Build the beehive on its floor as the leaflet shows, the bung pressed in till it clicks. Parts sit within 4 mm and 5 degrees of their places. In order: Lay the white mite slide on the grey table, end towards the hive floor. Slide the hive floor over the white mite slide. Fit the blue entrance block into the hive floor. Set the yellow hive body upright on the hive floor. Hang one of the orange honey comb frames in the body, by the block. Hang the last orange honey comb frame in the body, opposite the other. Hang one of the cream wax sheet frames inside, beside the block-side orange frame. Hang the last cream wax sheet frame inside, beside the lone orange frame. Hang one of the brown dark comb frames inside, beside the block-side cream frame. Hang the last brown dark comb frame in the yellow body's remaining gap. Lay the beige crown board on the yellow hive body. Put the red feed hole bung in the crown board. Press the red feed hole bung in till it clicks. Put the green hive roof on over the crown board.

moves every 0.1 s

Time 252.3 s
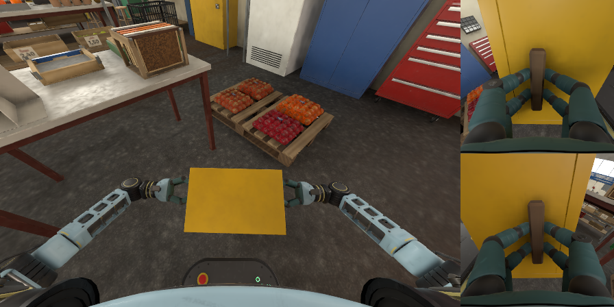C551 R547636316400506504501458591012t518485629i519514630m481514630r481486630e615601246 L470636317600507502499543410013t518514630i519486630m481485630r481514630e398603247 E500550

R497473503524499500500 L497473502523500500500e492493495
R497473503523499500500 L497473502523500500500e492493495
R497473503523499500500 L497473502523500499500e494494496
R497473504523500500500 L497473502523500499500e495496496
R497473503524500500500 L497474502523500499500e496496496
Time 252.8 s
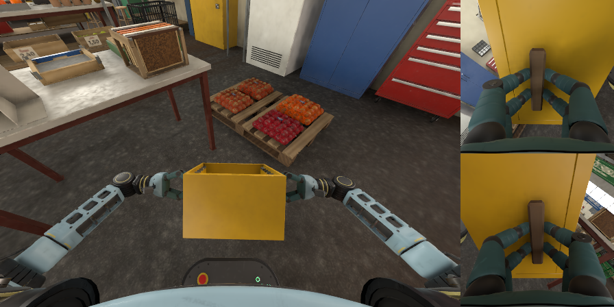C551 R546626318400504505500431572012t518485630i519514630m481514630r481485630e617599245 L469626318600506505499570428013t518514630i519486630m481485630r481514630e396600244 E500550

R497473503524500500500 L497474502523500499500
R497473503524499500500 L497474502523500499500
R497473503524499500500 L497474502523500500500
R497473503524499500500 L497474502523500500500
R497473503524499500500 L497474502523500500500
